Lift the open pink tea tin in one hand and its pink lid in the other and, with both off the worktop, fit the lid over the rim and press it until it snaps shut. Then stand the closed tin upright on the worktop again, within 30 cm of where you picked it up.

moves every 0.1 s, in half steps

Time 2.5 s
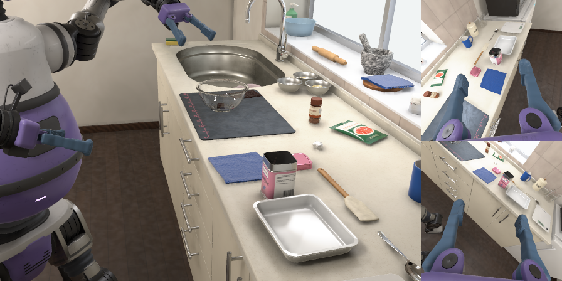C524 R437598462569545557568486429100e350636422 L495571571563550441432498426100e411552666

hold
R517508519501506501500 L521516492501506501500
R546518550503514503500 L553544479504516501500
R567524569504520504500 L574566471504522501500
R571528573504522504500e562522551 L579572470504524501500
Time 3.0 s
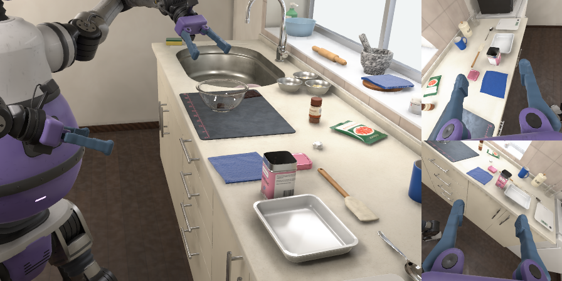C524 R446602471573545551562489422100e357638426 L505579567556553436425499434100e424555665

R567528572504522504500e564524561 L574568469504524501500
R567528569504522504500e561522564 L573568467504524501500
R571532568504522504500 L571572466506522503500
R572536566503522503500 L571572463506522503500
R572538563503522503500 L566572460506524500500
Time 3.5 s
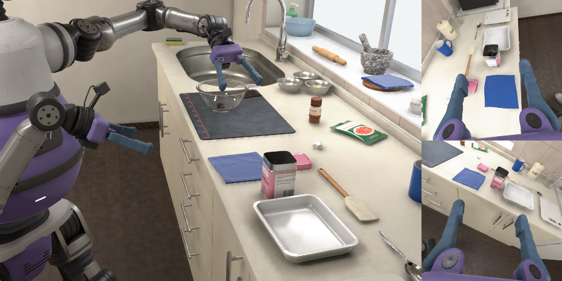C524 R467612492581547536543494410100e373644443 L527600556537557427411500455100e451570658

R572540561506522503500 L563572458506524500500
R568540554506522503500 L556570459504520501500
R562538545503518503500e536482512 L546564461504518501500
R556536540503516503500e558430425 L537558464504518501500
R553540528503516503500e572390387 L532556461504516501500
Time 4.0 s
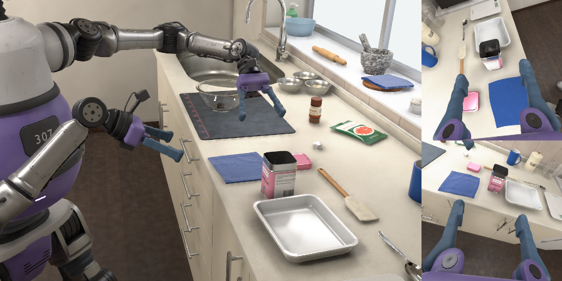C524 R483621506584548524528498404100e386638448 L539617546522560423404500472100e468586643

R548542516503512503500e570380409 L525554460503512500500
R538532506503508503500e547416451 L515540470501506499500
R524522501e524456481 L508524480
R510512501e508484494 L504510490
Re500496497
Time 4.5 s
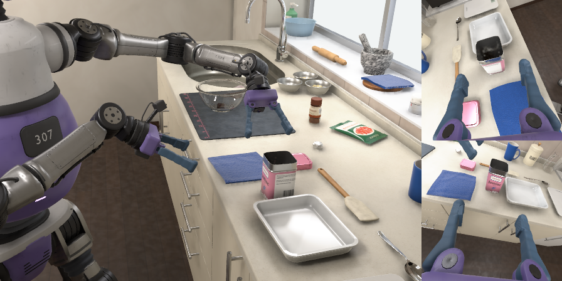C524 R492628508585549519522500402100e397620436 L543627539518561423403500478100e474593635

hold
L500500500
hold
R501500499
L501504496
L508530472
L514556445
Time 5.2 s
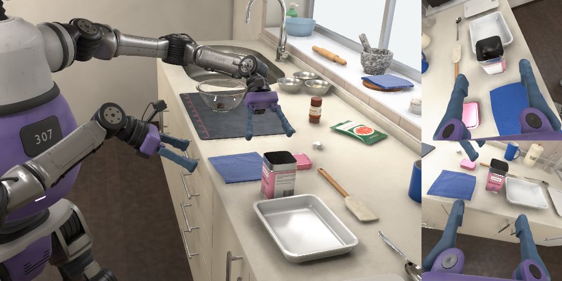C524 R492628508585549519522500402100e397620436 L544628538518561423403500477100e475595633

L515568432
L517566433500500500500
L516558440
L512548447
L509534462
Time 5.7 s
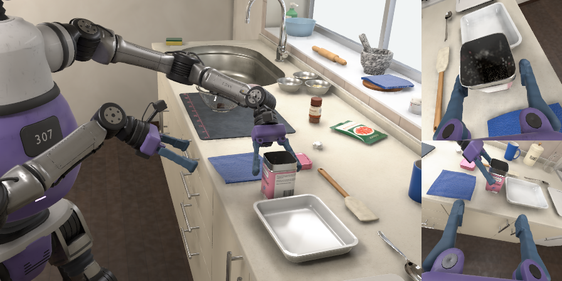C524 R492628508585549519522500402100e397619436 L548646519517562423402500478100e481605617

L507522476
L503512489
hold
L501500501
hold
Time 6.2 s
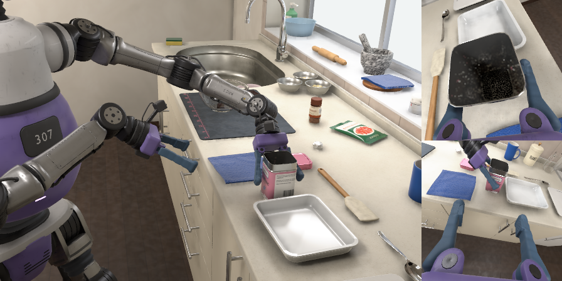C524 R492628508585549519522500402100e397620436 L549649516518561423403500478100e481607613

L500500500500500500460
L500500500500500500460
L500500500500500500460
L500500500500500500460
L500500500500500500490
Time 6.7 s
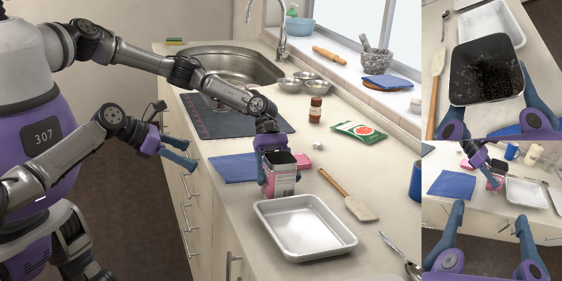C524 R492628508585549519522500402100e397620436 L549649516518561423403500478082e481607613

L500500500500500500490
L497498500500500500490
L486484497
L470472496
L447472491
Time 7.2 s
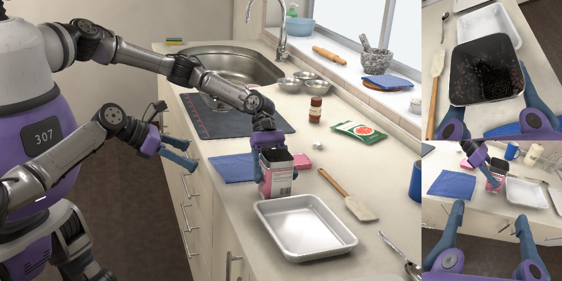C524 R492628508585549519522500402100e397620436 L547648515518562423403500478081e481605616

L428482489
L421500488
L428512489e491490527
L449522493
L473522496
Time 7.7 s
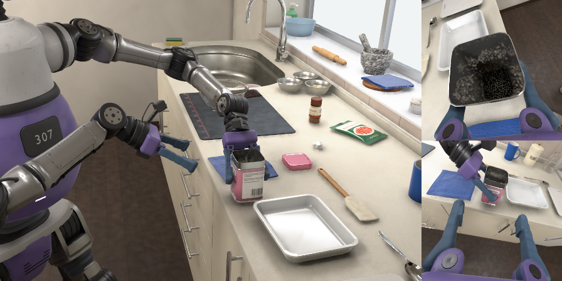C524 R492628508585549519522500402100e397620436 L527647512518561423403500477081e478602624

L490516499
hold
hold
hold
hold
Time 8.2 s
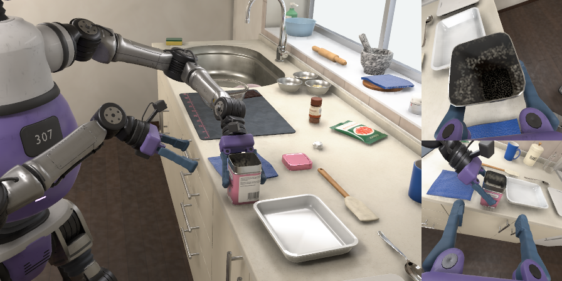C524 R492628508585549519522500402100e397620436 L526649512518561423403500478081e478603624

hold
L500502500500500500518
hold
hold
hold
hold
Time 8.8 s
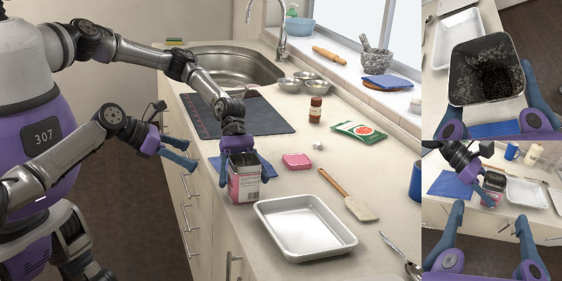C524 R492628508585549519522500402100e397620436 L526650512518561423403500478100e478603624

hold
L499490513
L494464547
L495446575
L506446586
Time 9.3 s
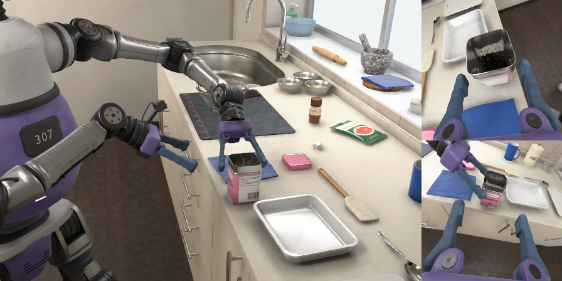C524 R492628508585549519522500402100e397620436 L525641524518561423403500477100e475598632

R500500500 L526458586
L547472581501502501500
L564484578504500501500
L572494575506500503500
L577500570507500501500
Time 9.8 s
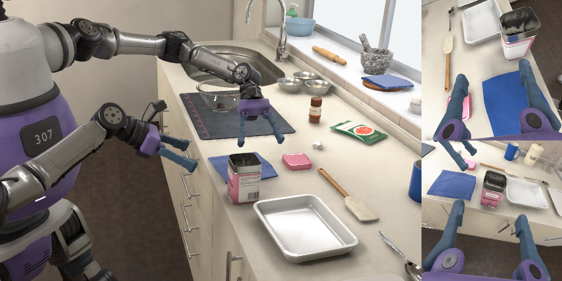C524 R492628508585549519522500402100e397620436 L541636546517564425403500478100e471592640

L578506566507500501500
R511502503 L579510565509500503500
R540508508 L578514563509498503500
R558512511 L573520559508498500500
R555512511 L563524549
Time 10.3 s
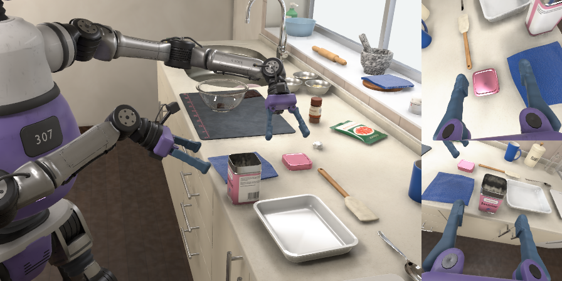C524 R501630510585549519522500402100e400618440 L562640563516569429402500478100e477596630

R541510509 L546524536506500500500
R528506505 L527524521
R517502502 L513520510
R507500501 L506512503
L501504501500498500500
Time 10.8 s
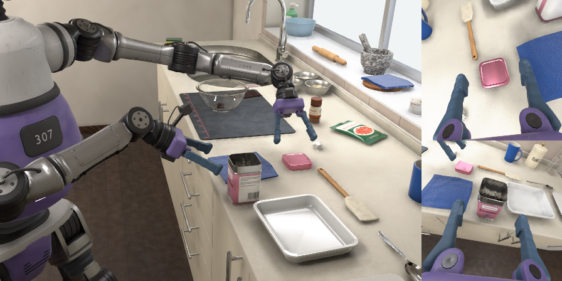C524 R507631511585549519522500402100e404617444 L567644567516570430402500478100e480598623

R500500500 L500500500
hold
hold
R531524508 L508524477
R564548514 L513550457
R575558517 L515558456
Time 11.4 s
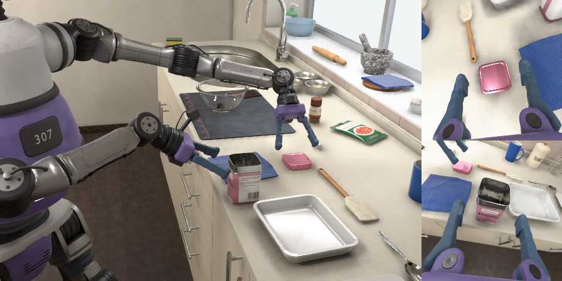C524 R514637513585549519522500402100e406617450 L568650563516570430403500478100e482600617

R573556517 L511548471
R563546516 L504534484
R555538511 L503524494
R543528508 L503514497
R527518506
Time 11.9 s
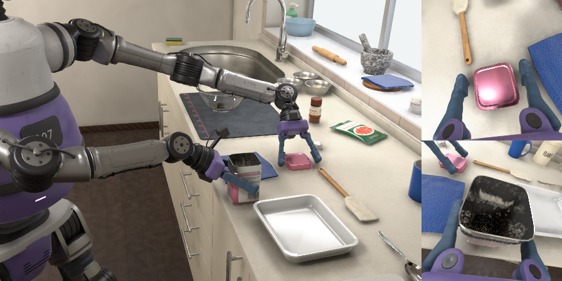C524 R530649516585549519522500402100e413613468 L570659558516570430403500478100e484603609

R511508503
hold
hold
hold
R500500500500500500460 L500500500500500500460
R500500500500500500460 L500500500500500500460
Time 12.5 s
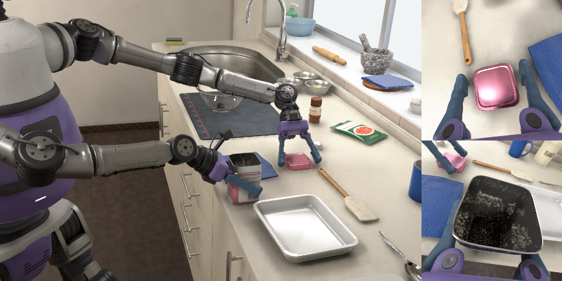C524 R532650517585549519522500402097e414612470 L570658558516570431403500477098e484603609

R500500500500500500460 L500500500500500500460
R500500500500500500460 L500500500500500500460
R500500500500500500490 L500500500500500500490
R500500500500500500490 L500500500500500500490
R500490500500498500490 L499480499500500500490
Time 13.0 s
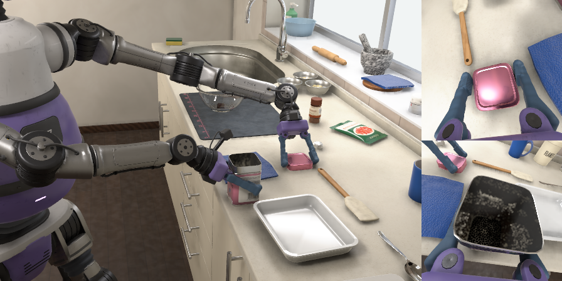C524 R532650517585549519522500402081e414612470 L570658558516570431403500477081e484603609

R499470499500496500500 L497446497500502500500
R497460500500490500500 L490416493500510500500
R494464500500480500500 L481402488500516500500
R494472497500474500500e508466457 L473402479500520500500
R493474496500472500500 L463406470500522500500
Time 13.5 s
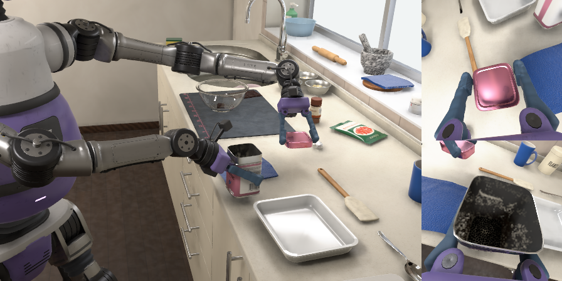C524 R531643516582549528532500405081e415607462 L567640556511570430401500485081e484596616

R491476495500472500500 L451414462500522500500e503466517
R490478493500472500500 L444424455499522501500
R487480490500472500500 L438434446499524501500
R487480488500472500500 L432446441499524501500
R486482489501472501500 L428456434499522501500
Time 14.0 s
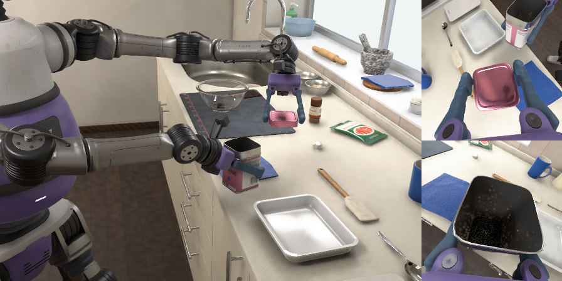C524 R528636514571549551558500419081e415602455 L550617542494570429400500509081e484589619

R484486488500472500500 L428464431500522500500
R483490486500472500500 L428472428500522500500
R483492483500472500500 L428482425499522501500
R481494485500472500500 L429488421499522501500
R481496485500472500500 L430494420500522500500
